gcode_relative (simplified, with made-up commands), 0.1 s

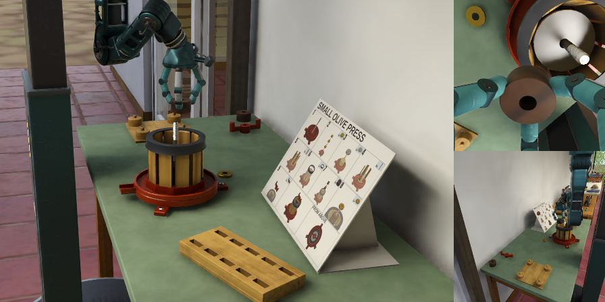R 213 -187 242, -1 0 -100, -99 -13 1, 45, tips 0 -32 152, 26 15 152, -27 16 152. Base. Camera -247 -1801 723, 32 88 -35, 94 -34 3

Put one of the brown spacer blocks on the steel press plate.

G91 G1 X-5.5 Y-10.6 Z3.9 A0.1 B-0.1 C-4.3 S30.8
M100 (middle) -1.0 0.0 0.0
